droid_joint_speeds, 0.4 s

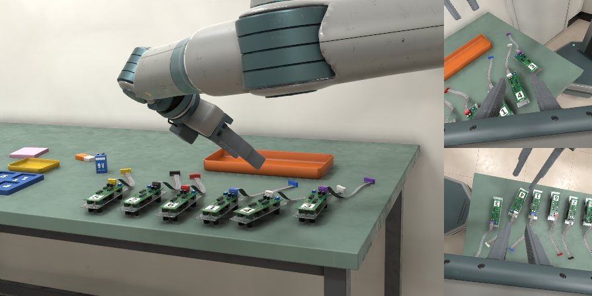R joints 93 13 -80 78 -82 86 -35, 666 54 244, -1 29 -96, 98 17 5, 30. L joints 85 46 -96 73 140 -75 80, 648 207 140, -22 -73 -64, -92 38 -12, 54. Torso joints 665. Camera 44 1191 446, 54 -81 -24, -84 -54 -4

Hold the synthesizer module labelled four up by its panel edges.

[-0.01, -0.09, -0.03, 0.08, -0.09, -0.15, 0.72, 0.76, -0.39, -0.07, 0.19, 0.05, 0.12, 0.42, 0.28, 0.58, 0.007]
